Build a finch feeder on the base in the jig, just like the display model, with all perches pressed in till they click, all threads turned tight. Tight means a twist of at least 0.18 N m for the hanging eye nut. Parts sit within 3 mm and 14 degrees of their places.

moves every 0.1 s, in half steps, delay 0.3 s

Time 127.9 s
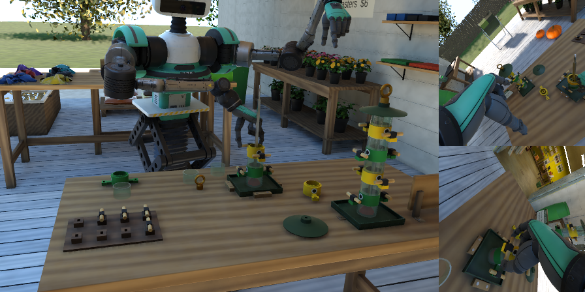C518 R529607573507596471597500523040t514509624i515583625m507545564r490542558l478541552e424551550 L592521585499600500493500600072t515512623i515394624m506457574r490460566l479461560e575538657

Rt501498500i500502500
Rt500496500i500505500m500500502r500500501l500500501
Rt500497500m500499505r500499504l500500503
Rm500499507l501498505
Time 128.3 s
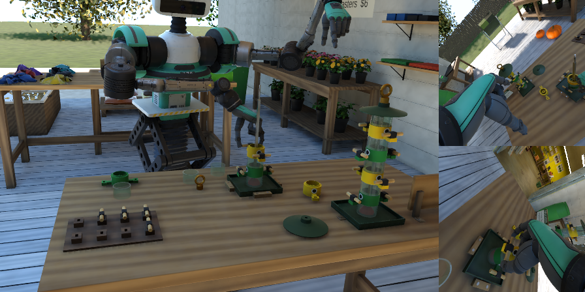C518 R529607573507596471597500523043t515507624i515585625m507545564r490542558l478541552e424551550 L592521585499600500493500600072t515512623i515394624m506457574r490460566l479461560e575538657

Rm500500506r500500504
R500496500m500500504r500501503l500500502
R500484500m500500503r500500502l500500502
R495470498r500500502
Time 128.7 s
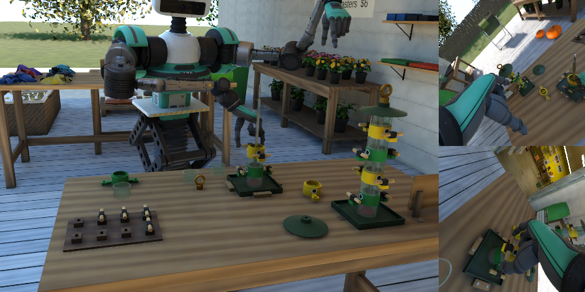C518 R529607573507596471597500523047t515504624i515589625m507544571r490541562l479540557e424551550 L592521585499600500493500600072t515512623i515394624m506457574r490460566l479461560e575538657

R473472492
R452482486r500500501l501500501
R443496484r500499501
R448506486e448492497
